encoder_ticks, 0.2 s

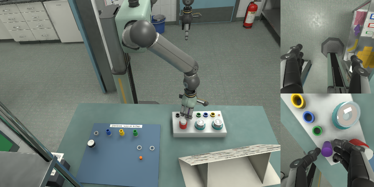R joints -24 127 -11 119 -39 13 -119, 387 -470 87, 1 1 -100, -36 -93 -1, 35, tips 0 -27 145, 23 25 146, 0 25 147, -23 25 147. L joints 129 39 -110 135 -73 26 -86, 381 155 236, 0 0 -100, 0 -100 0, 126, tips 0 76 145, 23 -74 147, 0 -74 147, -23 -74 147. Torso joints 770. Base. Camera 312 -1157 945, -19 68 -71, 98 14 -12
1773,3497,1917,3405,1602,2192,693,35,0,-27,145,23,25,146,0,25,147,-23,25,147,3521,2489,799,3579,1220,2339,1075,126,0,76,145,23,-74,147,0,-74,147,-23,-74,147,770,0,0,2048

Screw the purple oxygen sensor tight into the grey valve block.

1755,3535,1901,3403,1648,2207,408,35,0,-28,145,23,25,146,0,25,147,-23,25,147,3521,2490,799,3579,1220,2340,1074,126,0,76,145,23,-74,147,0,-74,147,-23,-74,147,770,0,0,2048
